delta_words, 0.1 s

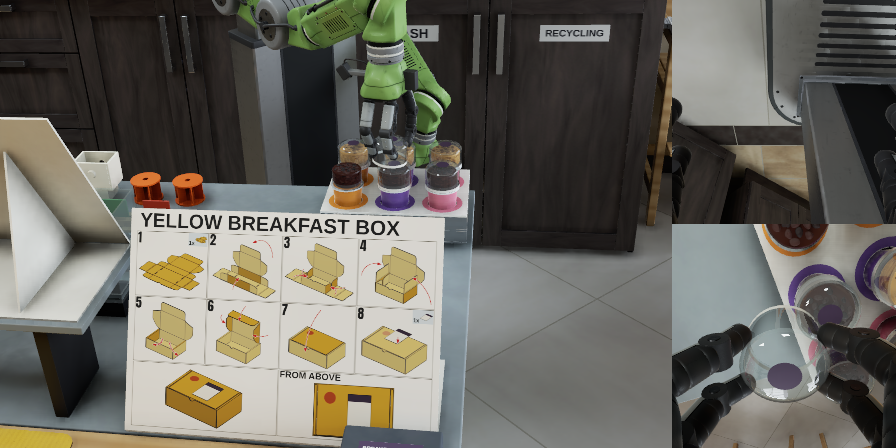R 59 630 1366, 3 100 -3, 47 1 88, 41, tips 19 -28 146, 18 30 146, -18 29 146, -18 -28 146. L 136 1006 1927, -14 97 21, -83 0 -56, 126, tips 18 74 147, 18 -74 147, -18 -74 147, -18 74 147. Base. Camera 1604, -3 50 87, 100 5 0

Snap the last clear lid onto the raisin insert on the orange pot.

R left 11 up 1 away 7 cw 9 close 15t500516495i500476493m500477493r500523493 L right 0 B500500500
